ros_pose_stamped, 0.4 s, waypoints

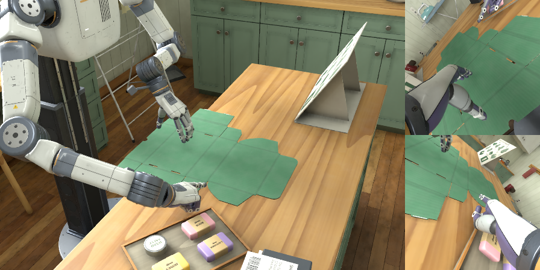R 543 -256 813, 0 14 -99, 31 94 14, 0, tips 26 84 87, 27 143 98, 6 40 64, -10 38 59, -21 38 55. L 339 34 850, -7 2 -100, -97 22 7, 96, tips 15 13 123, 21 -106 124, 4 -106 125, -13 -107 122, -27 -102 103. Base. Camera 996 -985 1624, -39 74 -55, 89 45 -3
right_pose: {position: {x: 0.5426, y: -0.2559, z: 0.8127}, orientation: {x: -0.155, y: -0.985, z: -0.070, w: 0.009}}
right_gripper: {position: 0.0000}
right_thumb: {thumb_x: 0.0262, thumb_y: 0.0838, thumb_z: 0.0873}
right_index: {index_x: 0.0267, index_y: 0.1431, index_z: 0.0978}
right_middle: {middle_x: 0.0057, middle_y: 0.0404, middle_z: 0.0639}
right_ring: {ring_x: -0.0101, ring_y: 0.0375, ring_z: 0.0586}
right_little: {little_x: -0.0212, little_y: 0.0378, little_z: 0.0546}
left_pose: {position: {x: 0.3386, y: 0.0344, z: 0.8502}, orientation: {x: 0.625, y: -0.780, z: -0.030, w: 0.022}}
left_gripper: {position: 0.0960}
left_thumb: {thumb_x: 0.0152, thumb_y: 0.0127, thumb_z: 0.1229}
left_index: {index_x: 0.0211, index_y: -0.1058, index_z: 0.1242}
left_middle: {middle_x: 0.0040, middle_y: -0.1065, middle_z: 0.1254}
left_ring: {ring_x: -0.0128, ring_y: -0.1069, ring_z: 0.1217}
left_little: {little_x: -0.0275, little_y: -0.1023, little_z: 0.1034}
base: {forward: 0.0000, left: 0.0000, turn_left: 0.000}

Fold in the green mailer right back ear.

right_pose: {position: {x: 0.5528, y: -0.2646, z: 0.7998}, orientation: {x: -0.106, y: -0.989, z: -0.104, w: -0.014}}
right_thumb: {thumb_x: 0.0269, thumb_y: 0.0840, thumb_z: 0.0872}
right_index: {index_x: 0.0268, index_y: 0.1459, index_z: 0.0944}
right_middle: {middle_x: 0.0057, middle_y: 0.0402, middle_z: 0.0643}
right_ring: {ring_x: -0.0103, ring_y: 0.0374, ring_z: 0.0587}
right_little: {little_x: -0.0203, little_y: 0.0376, little_z: 0.0548}
left_pose: {position: {x: 0.3232, y: 0.0137, z: 0.8336}, orientation: {x: 0.627, y: -0.779, z: -0.002, w: -0.002}}
left_thumb: {thumb_x: 0.0151, thumb_y: 0.0126, thumb_z: 0.1229}
left_middle: {middle_x: 0.0040, middle_y: -0.1065, middle_z: 0.1251}
left_ring: {ring_x: -0.0130, ring_y: -0.1069, ring_z: 0.1215}
left_little: {little_x: -0.0279, little_y: -0.1042, little_z: 0.1024}
base: {forward: 0.0000, left: -0.0001, turn_left: 0.000}
